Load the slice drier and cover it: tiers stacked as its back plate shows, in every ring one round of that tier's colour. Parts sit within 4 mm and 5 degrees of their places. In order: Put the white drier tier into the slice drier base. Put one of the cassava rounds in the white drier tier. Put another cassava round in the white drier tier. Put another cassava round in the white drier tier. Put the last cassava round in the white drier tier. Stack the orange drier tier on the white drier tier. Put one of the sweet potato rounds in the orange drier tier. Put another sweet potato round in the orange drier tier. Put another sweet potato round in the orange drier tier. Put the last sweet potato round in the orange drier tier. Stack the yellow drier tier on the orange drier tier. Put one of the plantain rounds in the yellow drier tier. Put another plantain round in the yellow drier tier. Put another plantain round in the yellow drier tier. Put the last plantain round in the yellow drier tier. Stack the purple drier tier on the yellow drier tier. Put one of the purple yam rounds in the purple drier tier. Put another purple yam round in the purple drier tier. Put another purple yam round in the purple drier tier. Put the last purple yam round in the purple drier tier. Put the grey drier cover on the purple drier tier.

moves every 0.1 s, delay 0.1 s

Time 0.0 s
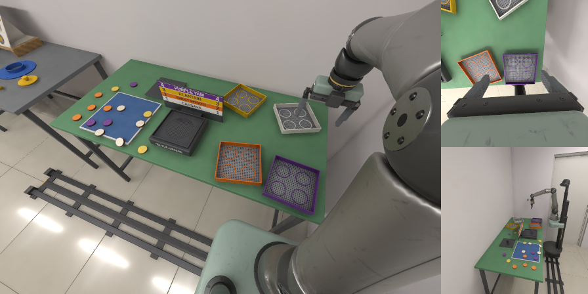C556 R578602343500600500593500464110e542521263

hold
B500503500
B500509500
B500518500
B500528500
B500536500
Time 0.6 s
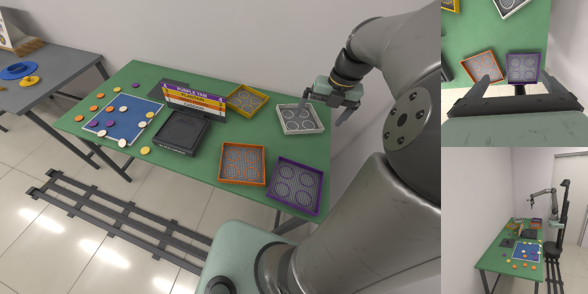C556 R578602343500600500593500464110e543521263

B500544500
B500550500
B500556499
B500561499
B500565500
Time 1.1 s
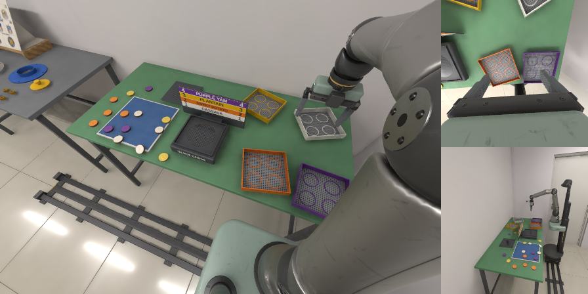C556 R578602343500600500593500464110e545521262

B500567500
B500568500
B500567500
B500566500
B500564499
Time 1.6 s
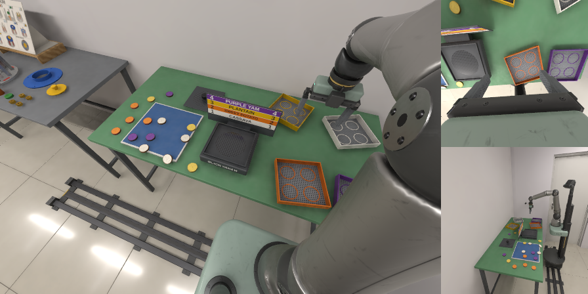C556 R578602343500600500593500464110e545521262

B500561499
B499555500
B499549500
B500543500
B500535500
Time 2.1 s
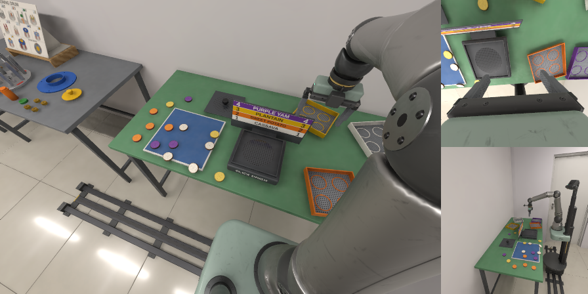C556 R578602343500600500593500464110e544521262

B500527500
B500518500
B500509500
hold
hold
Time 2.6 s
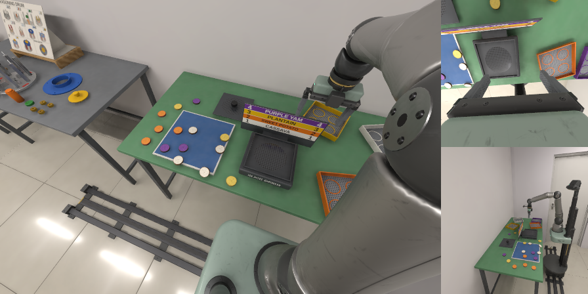C556 R578602343500600500593500464110e542521263

hold
hold
R501501500500500500460
R509504502500500500460
R518509505500499500460
R531516508501498500500
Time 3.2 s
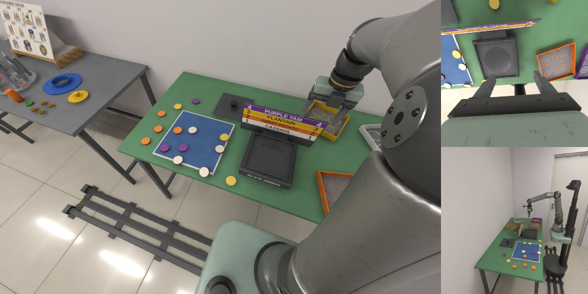C556 R580603343500600500593500464070e542521265

R541521511501497499500
R547524512502495499500
R548525513502493499500
R549524512503493499500
R549525513503493499500
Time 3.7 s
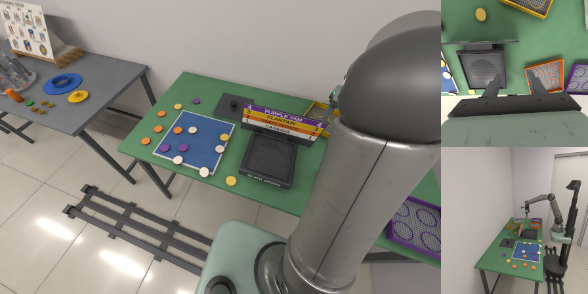C556 R602614349501600502596500472058e544528283

R548525512503493499500
R548525513503493499500e528523531
R548525513503493499500e531525529
R548525513503493499500e535526524
R548524512503493500500e538528520
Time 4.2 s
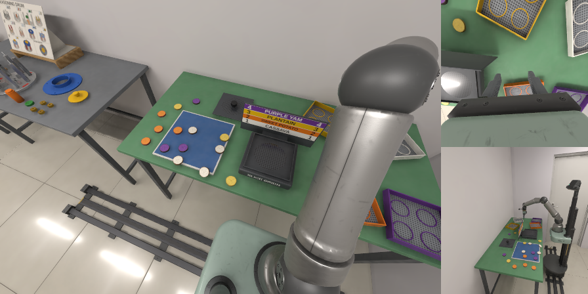C556 R629628356501600507599500485058e560540301

R548524513503493500500
R548525514503493499500
R548524513503493499500
R548524513503493500500
R547524513503493500500
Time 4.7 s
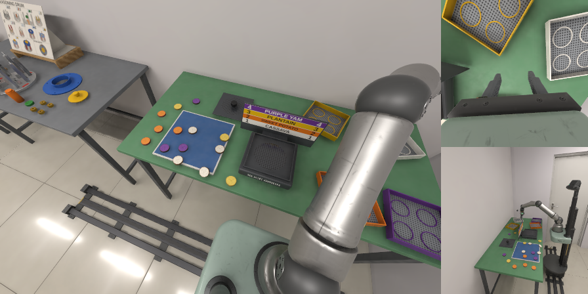C556 R656642363500599512600500498058e582558310

R545523512502495499500
R540520512502497499500
R530515509
R521510506
R512505504
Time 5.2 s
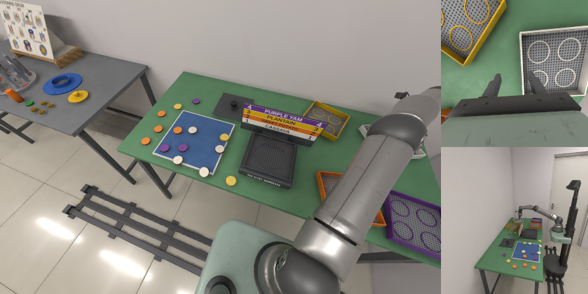C556 R677653368499599515600500507058e605582310

R506504502
R502501502
R501500501500500500500
hold
hold
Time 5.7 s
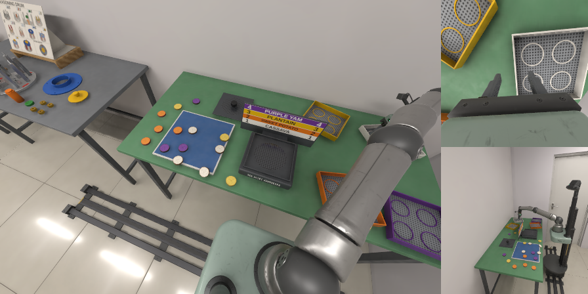C556 R682655369499599515600500507058e609589309

R501506498500500500474
R502514496
R502522497
R500526499
R500523500
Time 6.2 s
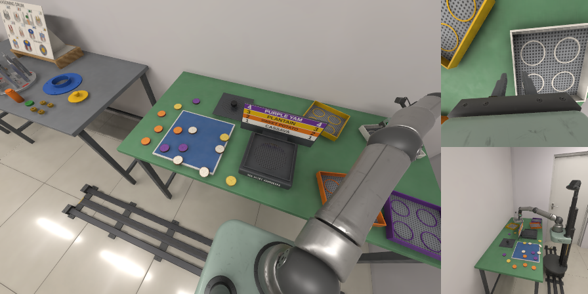C556 R683661368499599515600500507032e609591309

R500515500
R500508500
R500505500
hold
hold
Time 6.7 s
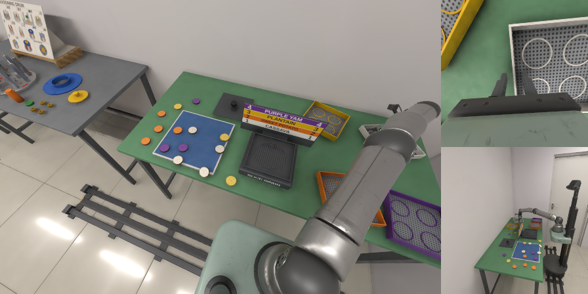C556 R683669368499599515600500507032e610594309

hold
R500500500500501500468
hold
R500500500500500500500
hold
